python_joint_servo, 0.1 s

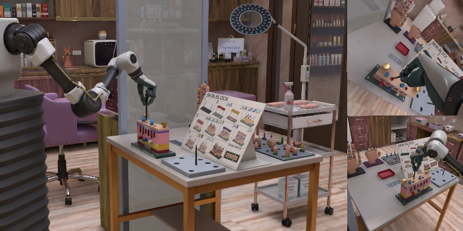R joints 22 26 102 7 -94 31, 500 -418 226, -5 0 -100, 85 -53 -4, 0, tips 14 40 125, 23 50 126, 6 55 125, -10 40 64, -21 39 58. Torso joints 438. Base. Camera -1438 -1453 588, 89 41 -19, 42 -91 0
arm.servo_j([0.382, 0.459, 1.784, 0.125, -1.646, 0.533])
arm.gripper.move(0.000)
arm.move_thumb(0.014, 0.040, 0.125)
arm.move_index(0.023, 0.050, 0.126)
arm.move_middle(0.006, 0.055, 0.125)
arm.move_ring(-0.010, 0.040, 0.064)
arm.move_little(-0.021, 0.039, 0.058)
torso.move(0.438)
base.move(0.000, 0.000, 0.000)

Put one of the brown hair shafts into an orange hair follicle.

arm.servo_j([0.368, 0.448, 1.760, 0.112, -1.615, 0.529])
arm.move_thumb(0.015, 0.044, 0.125)
arm.move_index(0.024, 0.053, 0.125)
arm.move_ring(-0.010, 0.040, 0.065)
arm.move_little(-0.021, 0.039, 0.059)
